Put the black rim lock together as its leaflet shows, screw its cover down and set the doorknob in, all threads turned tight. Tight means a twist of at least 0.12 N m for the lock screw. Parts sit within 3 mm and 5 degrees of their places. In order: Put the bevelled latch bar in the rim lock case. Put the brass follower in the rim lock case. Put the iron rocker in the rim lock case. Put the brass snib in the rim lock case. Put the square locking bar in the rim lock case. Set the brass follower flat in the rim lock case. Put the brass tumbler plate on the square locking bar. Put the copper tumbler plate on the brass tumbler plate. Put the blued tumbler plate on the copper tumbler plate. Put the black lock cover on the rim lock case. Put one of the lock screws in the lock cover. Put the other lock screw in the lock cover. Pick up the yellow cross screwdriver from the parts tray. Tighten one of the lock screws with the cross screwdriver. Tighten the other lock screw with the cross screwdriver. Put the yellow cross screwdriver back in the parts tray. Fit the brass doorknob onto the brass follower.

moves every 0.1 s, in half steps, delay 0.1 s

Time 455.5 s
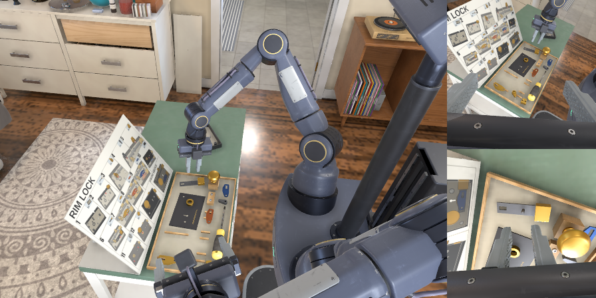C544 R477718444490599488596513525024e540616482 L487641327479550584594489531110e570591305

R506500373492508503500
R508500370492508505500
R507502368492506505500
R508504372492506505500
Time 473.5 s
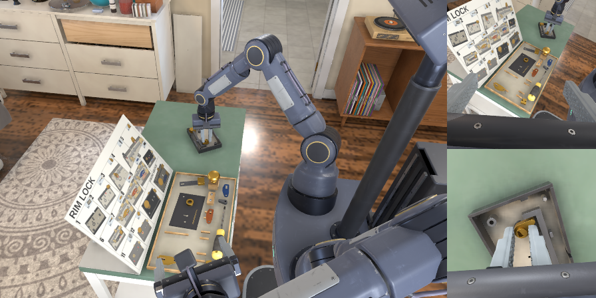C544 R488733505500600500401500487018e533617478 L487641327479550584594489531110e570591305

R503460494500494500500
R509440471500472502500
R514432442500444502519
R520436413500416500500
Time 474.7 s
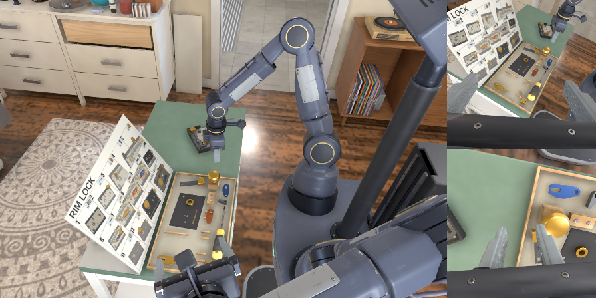C544 R498711456500600501524501403037e554598466 L487641327479550584594489531110e570591305

R528508388500388500500
R526522388500390500500
R525540397500396498500
R516556432498432500500
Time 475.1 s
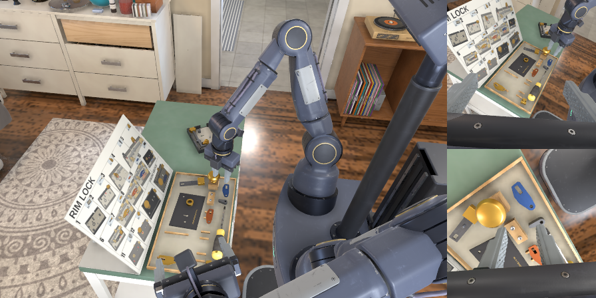C544 R503714432500600501587501450037e549599463 L487641326479550584594489531110e570591305

R509566469498470500500e435532491
R504554496
R504534502
R502514502
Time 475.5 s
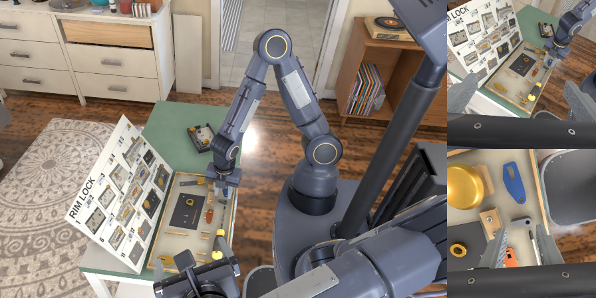C544 R505726426500600500596500470037e536604461 L486641327479550584594489531110e570591305

hold
hold
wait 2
R502512500500498500500
R500524500
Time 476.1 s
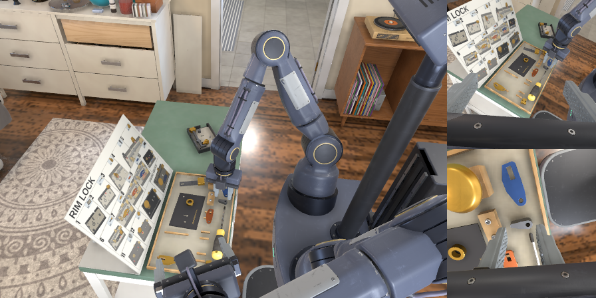C544 R505727426500600500595500470037e535605461 L487641326479550584594489531110e570591305

R500528500
R502522502
R504516502
R502510500
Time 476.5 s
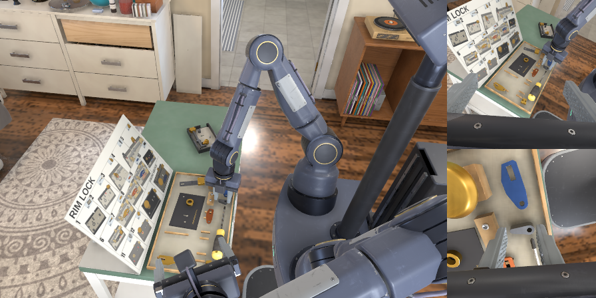C544 R504732426500600500596500471037e531608459 L487641326479550584594489531110e570591305

R500506500
hold
hold
R502498500500500500464
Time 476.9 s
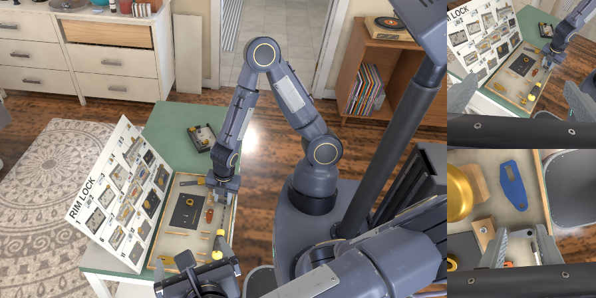C544 R504734426500600500596500471037e529609459 L487641326479550584594489531110e570591305

hold
hold
hold
R502498502
R502492502
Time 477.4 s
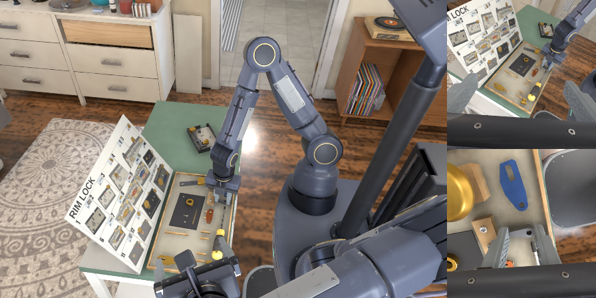C544 R504734426500600500596500471032e529608459 L487641326479550584594489531110e570591305

R502486502
hold
hold
hold
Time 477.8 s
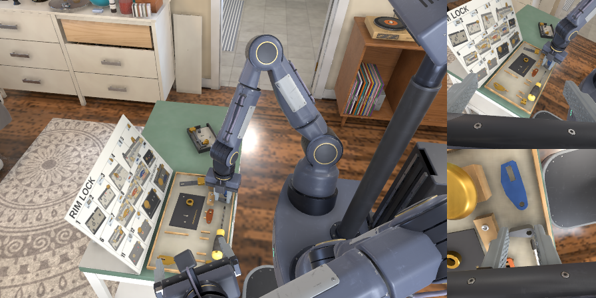C544 R504732426500600500596500471032e531608459 L487641326479550584594489531110e570591305

R502484500
R502466500
R502442500
R501424508500506500500
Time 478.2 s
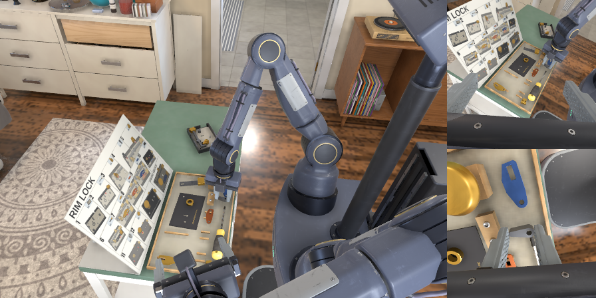C544 R504729426500600500596500471032e533606460 L487641326479550584594489531110e570591305

R490416539500536500500
R478424577500570500500
R470450606500594500500
R465476619500606500500
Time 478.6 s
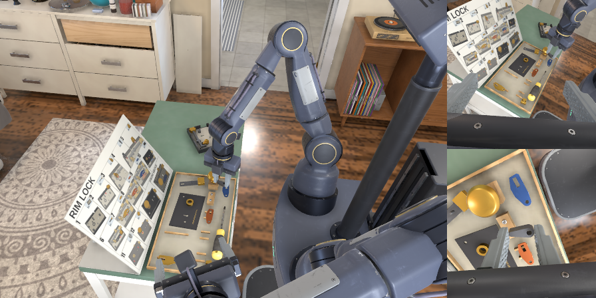C544 R502713434500600500586500448032e549599464 L487641326479550584594489531110e570591305

R464494623500612500500
R466504625500614500500
R465512623502612500500
R465518623502612500500
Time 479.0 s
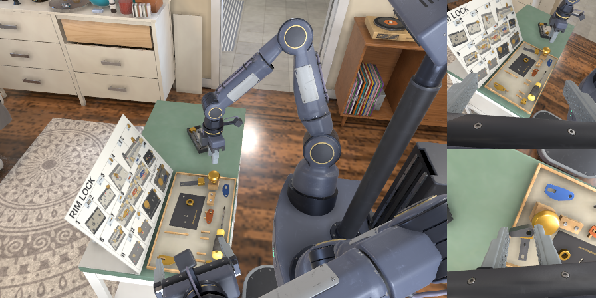C544 R495711459500600499523499403032e552599467 L487641326479550584594489531110e570591305

R464528625502614500500
R467538620500608502500
R471546602500592502500
R479550579502572502500
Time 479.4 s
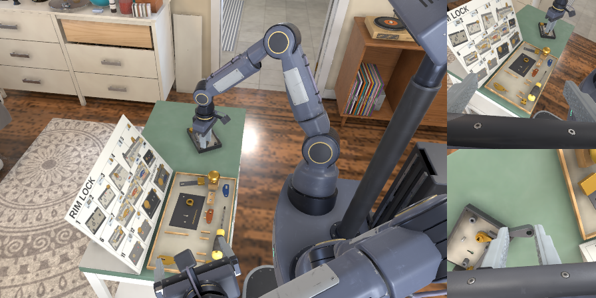C544 R486718486500600499440500420032e541607472 L487641327479550584594489531110e570591305

R487548546502544500500e464538520
R494540521502522500500
R499528506
R500518500
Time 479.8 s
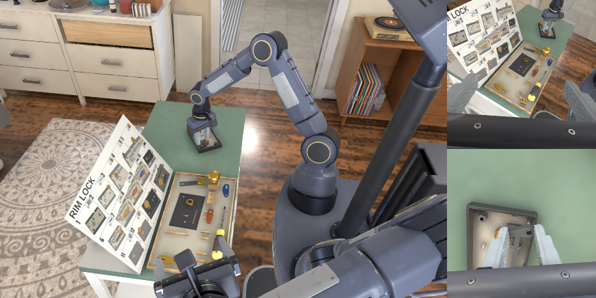C544 R484726495500600500420500439032e536613475 L487641327479550584594489531110e570591305

hold
hold
hold
R502500498
R502502498
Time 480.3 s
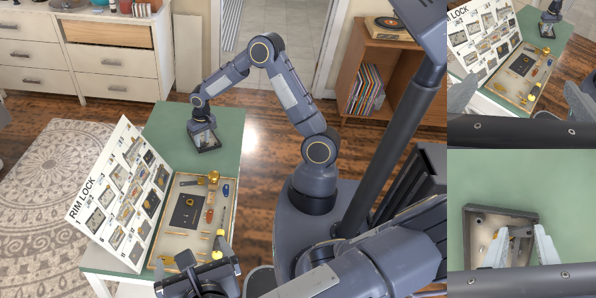C544 R484729495500600500420500440032e535614476 L487641327479550584594489531110e570591305

R502504498
hold
R502504500
R502506500500502502500
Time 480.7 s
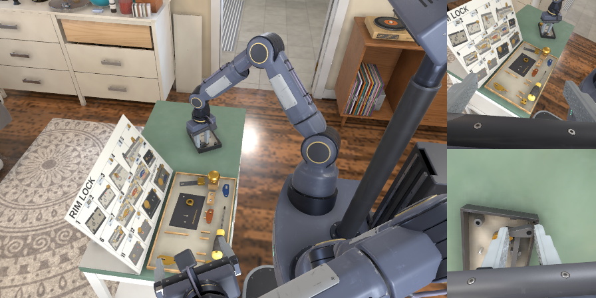C544 R484729495500600500420500440032e535614476 L487641327479550584594489531110e570591305

R502508500
R502506500
R502506500
R502504500
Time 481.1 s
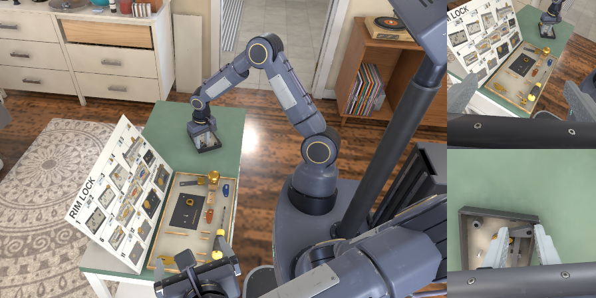C544 R484731495500600500420500440032e534615476 L487641327479550584594489531110e570591305

R502502500
R502500500
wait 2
R502498500500500500510
R502498500500500500506
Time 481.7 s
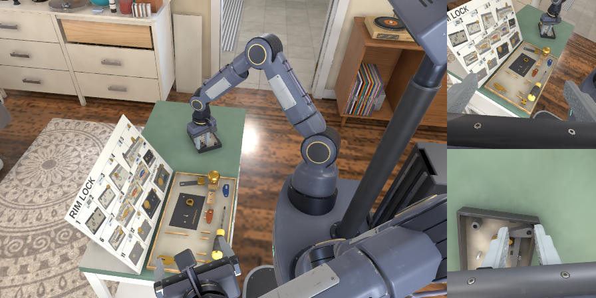C544 R484732495500600500420500440032e534615476 L487641327479550584594489531110e570591305

hold
hold
R502490500
R502474500
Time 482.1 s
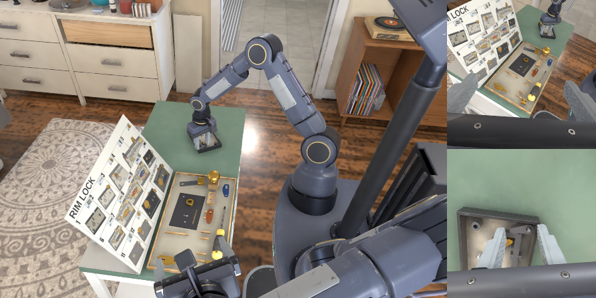C544 R484732495500600500420500440038e534615476 L487641327479550584594489531110e570591305

R503456488
R504444463500504500500
R506444431500508500500
R509456400500514498500
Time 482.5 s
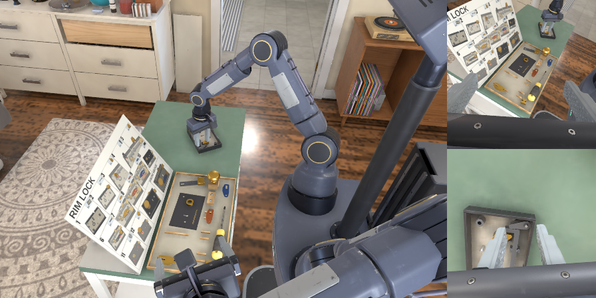C544 R484724492499600500419500441038e537611473 L487641327479550584594489531110e570591305

R511472380500516498496
R512482372500516500500
R513486368498516500500
R514490372498516500500
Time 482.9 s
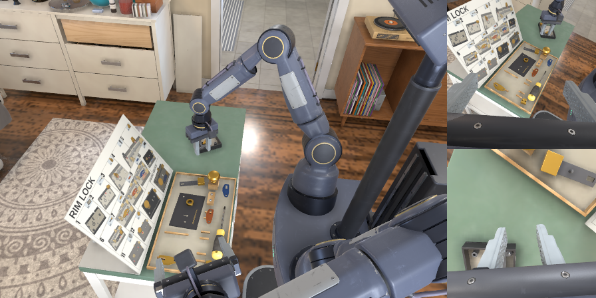C544 R485717469500600501414500450034e540603462 L487641327479550584594489531110e570591305

R512494374500518500500
R512496370500518500500
R511496368500516500500
R513498368498516500500
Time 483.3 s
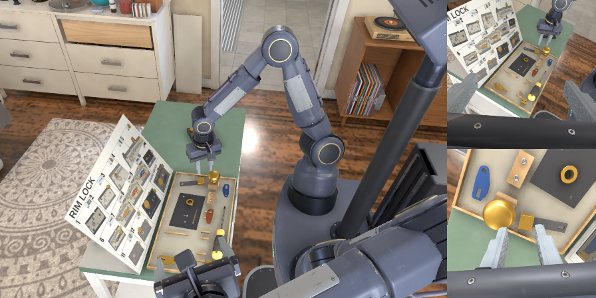C544 R488716443500600501408500461034e539599451 L487641326479550584594489531110e570591305

R514500372498518500500
R512502370498518500500e484502431
R512504370500516500500e484506427
R512506372500516500500
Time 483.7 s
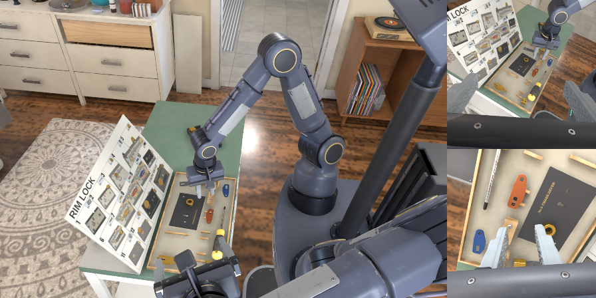C544 R490716416500600500404500472034e537598436 L487641326479550584594489531110e570591305

R514508370500516500500
R512510372498518500500
R512514370498518500500
R512520372498516500500
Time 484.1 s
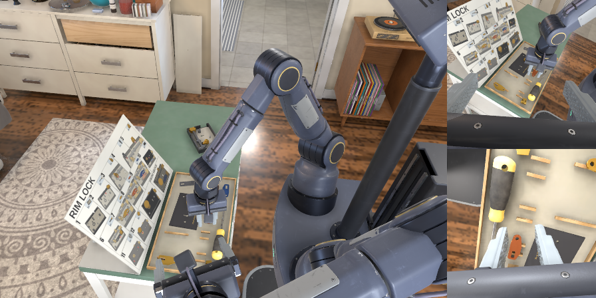C544 R492718389500600501401500484034e534601419 L487641326479550584594489531110e570591305

R512526390498514502500
R509530417498510502500
R505530451500506500500
R504528477
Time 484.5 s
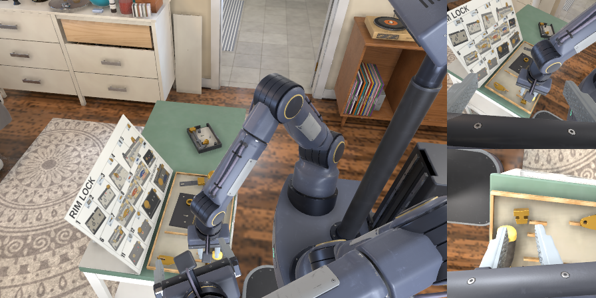C544 R494723366500600500400500494034e534607402 L487641326479550584594489531110e570591305

R504518496498502500500
hold
hold
R500498502
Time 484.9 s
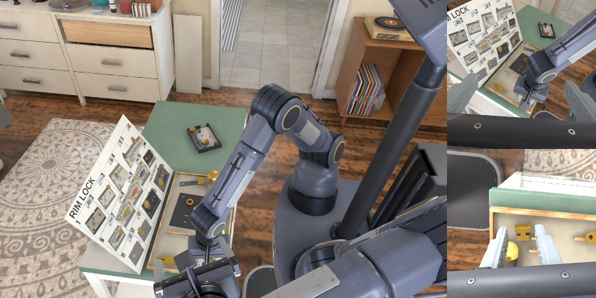C544 R494728363500600500400500496034e532610398 L487641326479550584594489531110e570591305

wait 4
R502498504
hold
hold
hold
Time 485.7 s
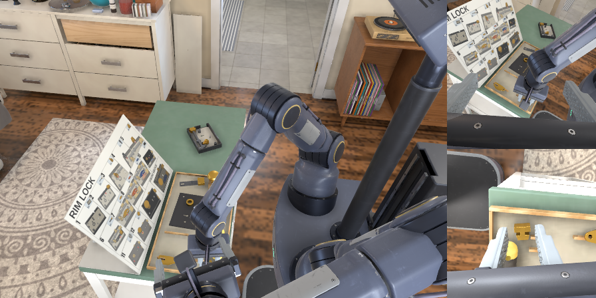C544 R494727363500600500400500495034e532610398 L487641326479550584594489531110e570591305

R502512502
R500522502500502500500
R500526502
R500522500
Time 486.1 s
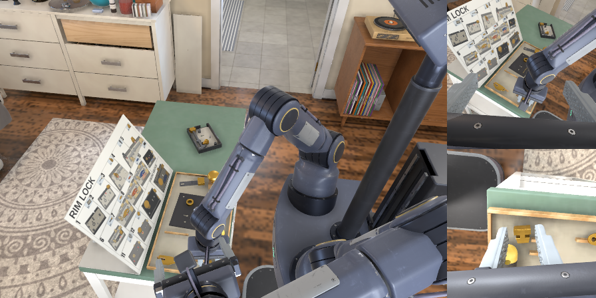C544 R493730363500600500400500496034e531611397 L487641326479550584594489531110e570591305

R502516502
R502510502
hold
hold
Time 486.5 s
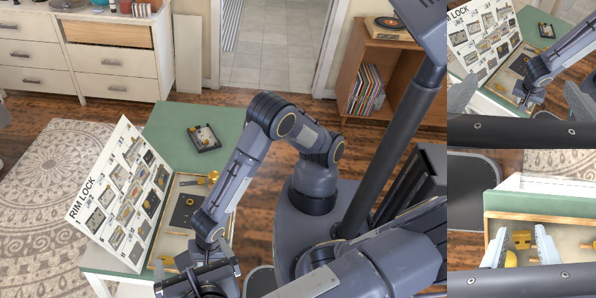C544 R493734363500600500400500496034e530613396 L487641326479550584594489531110e570591305

hold
R502498502500500500466
hold
hold
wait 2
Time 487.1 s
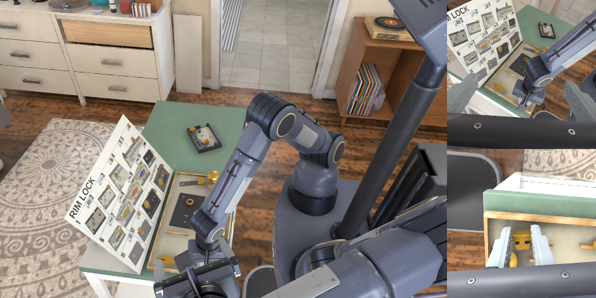C544 R493734363500600500400500496023e529613396 L487641326479550584594489531110e570591305

hold
R502496502
R502490502
R502486502
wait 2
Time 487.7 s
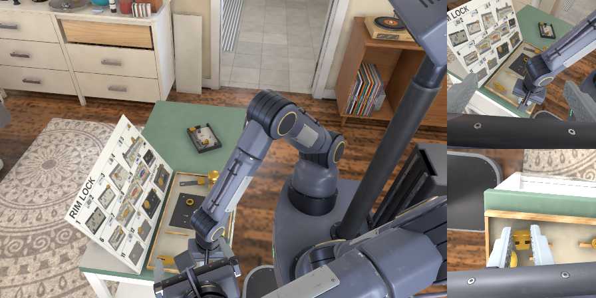C544 R494732363500600500400500496023e530613396 L487641326479550584594489531110e570591305

hold
R502484500
R502468502
R500448514500496502500e514472531
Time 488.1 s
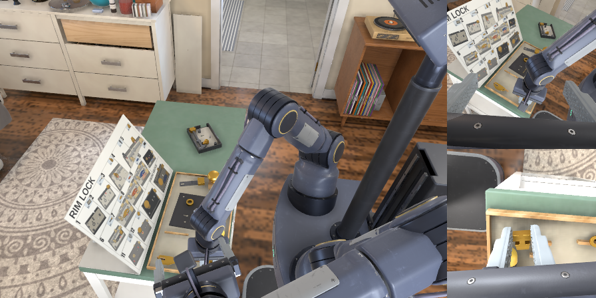C544 R494730363500600500400500496023e531612397 L487641326479550584594489531110e570591305

R498438532500490500500
R492444571500474500500
R488460610500460500500
R485476631500454500500
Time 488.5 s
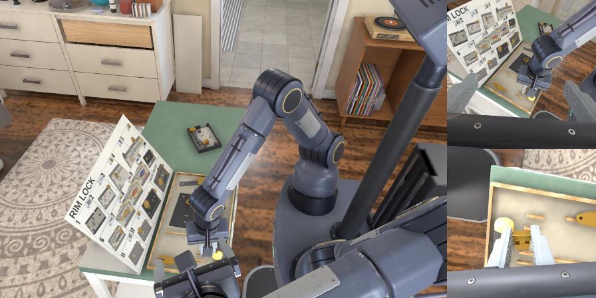C544 R492719373500600500401500484023e533605406 L487641326479550584594489531110e570591305

R485482635500452500500
R485486635502450500500
R485490637502450500500
R485494637502450500500
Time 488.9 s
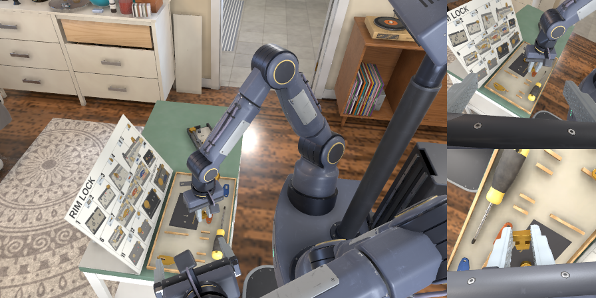C544 R489716400500600500413499451023e534600428 L487641326479550584594489531110e570591305

R483496637500450500500
R483496637500448500500
R485498633502450500500
R485500635502450500500
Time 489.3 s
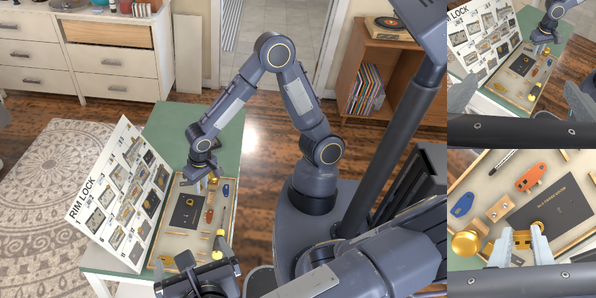C544 R485715428500600499435500424023e536600446 L487641326479550584594489531110e570591305

R485502635500450500500
R483502635500450500500
R483504635500450502500
R485506633502450502500
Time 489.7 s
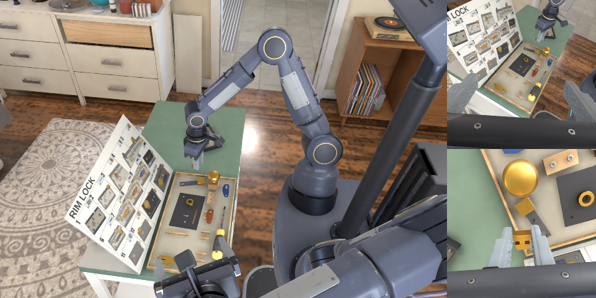C544 R481716456500600500466500406023e538603461 L487641326479550584594489531110e570591305

R485508631502450500500
R483510635502450500500e501540564
R483512633500450500500
R485516633500450502500
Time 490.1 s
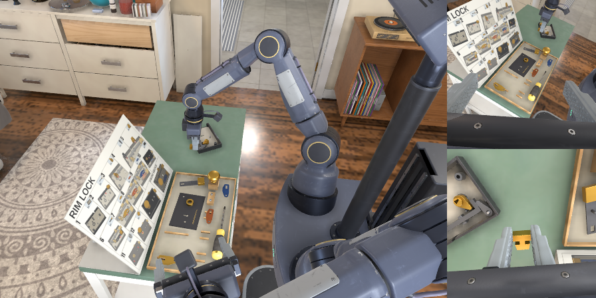C544 R478718483500600500500500400023e539610474 L487641326479550584594489531110e570591305

R484520629500450502500
R486524610500458502500
R490526590502466500500
R494526557502478500500
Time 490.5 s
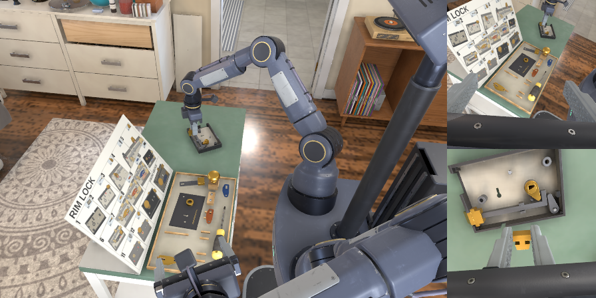C544 R475723508500600499532499405023e538621486 L487641327479550584594489531110e570591305

R498528532502486500500
R499522512
R500514502
R500506498500500502500
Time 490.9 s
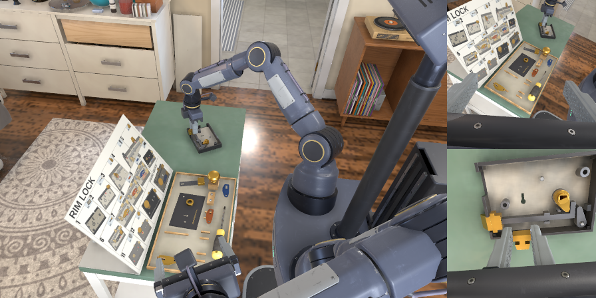C544 R474728514500600500540500408023e536627489 L487641327479550584594489531110e570591305

hold
hold
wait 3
R502496498
hold
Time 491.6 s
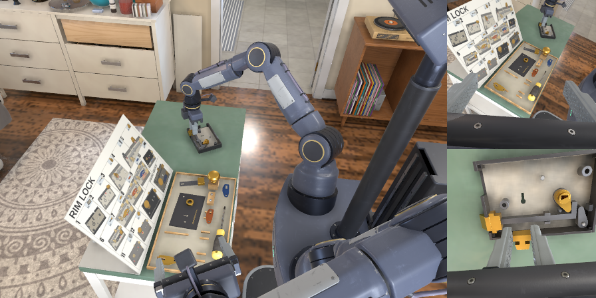C544 R474729514500600500540500408023e536628490 L487641327479550584594489531110e570591305

hold
R502498498
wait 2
R502500498
R502502498500498500500
R502504498
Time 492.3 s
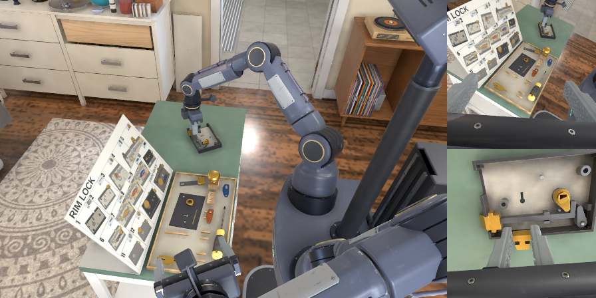C544 R474729514500600500540500408023e536627489 L487641327479550584594489531110e570591305

R500504498
R500504500
R502506500
R502508500
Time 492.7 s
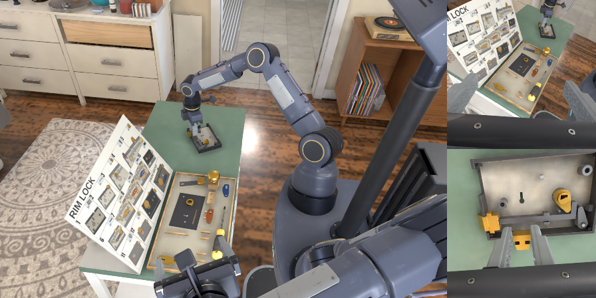C544 R474730513500600500541500409023e535628490 L487641327479550584594489531110e570591305

R502508500
R502508500
R502508500
R502508498
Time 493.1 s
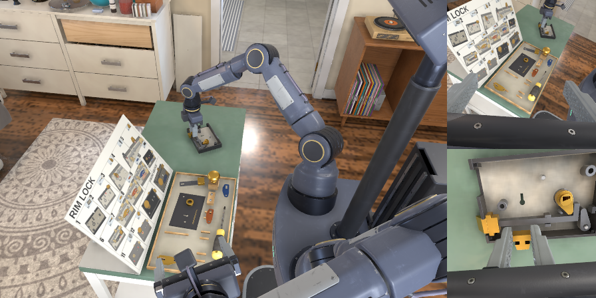C544 R474732514500600500540500409023e535629490 L487641327479550584594489531110e570591305

R502508498
R502506498
R502504500
hold
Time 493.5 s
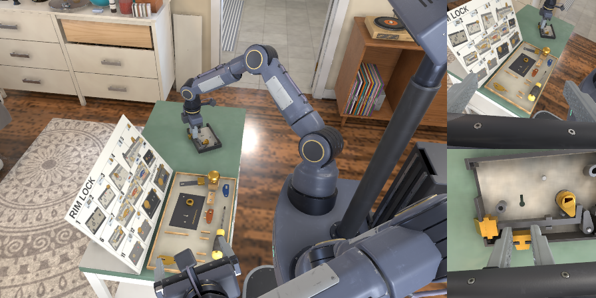C544 R474734513500600500540500409023e534630490 L487641327479550584594489531110e570591305

hold
hold
R502498500500500500510
R502498500500500500505
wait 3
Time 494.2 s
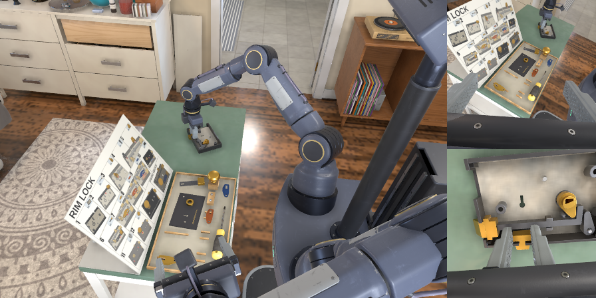C544 R474734514500600500541500409023e534630490 L487641327479550584594489531110e570591305

hold
R502488498
R502472498
R502456482500502500500
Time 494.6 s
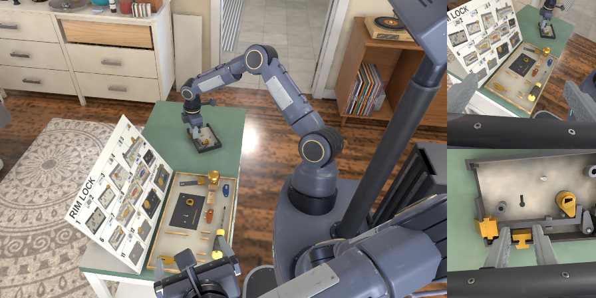C544 R474733513500600500540500409028e534630490 L487641327479550584594489531110e570591305

R505446455500506500500
R507448423500510500503
R508456396500514500500
R511468380500514500500
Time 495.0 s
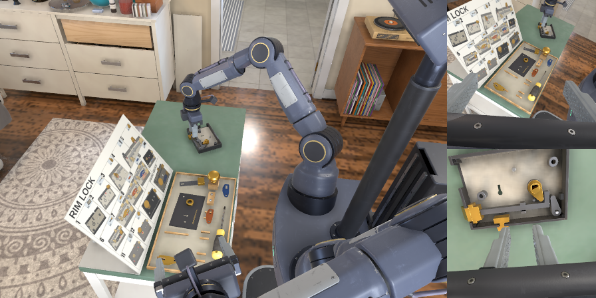C544 R475723502500600500536500407028e537622486 L487641327479550584594489531110e570591305

R512478376500516500500
R512486370498516500500
R510494374498516500500
R510502372500516498500
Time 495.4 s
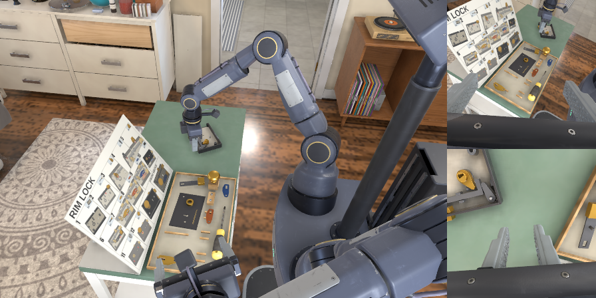C544 R476719477499600500525500403031e538612476 L487641327479550584594489531110e570591305

R512510374500516498500
R511520386500514500500
R509530417498510500500
R505534451498506500500e472514487
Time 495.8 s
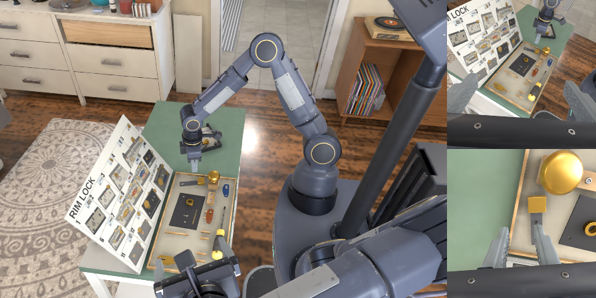C544 R478722452500600501515501401031e534608465 L487641326479550584594489531110e570591305

R504530479
R502518496
hold
R502500502
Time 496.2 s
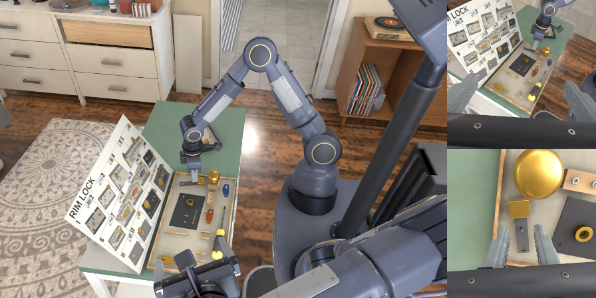C544 R478727448500600500513500401031e529611463 L487641327479550584594489531110e570591305

hold
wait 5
R500510502
R500520502500502500500
R502528502
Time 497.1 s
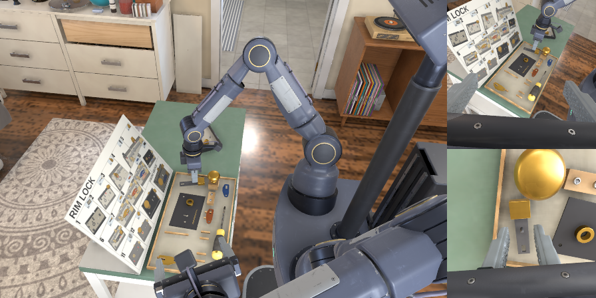C544 R478729448500600500513500401031e529611463 L487641326479550584594489531110e570591305

R502528500
R502526500
R502520500
R502514502
